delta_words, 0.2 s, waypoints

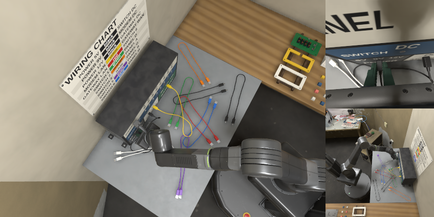R -117 1049 209, -45 85 28, 52 0 85, 12. Base. Camera 1878, -1 95 30, 100 1 0

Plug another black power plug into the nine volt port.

R right 1 up 1 tipaway 0 open 15 B500500500
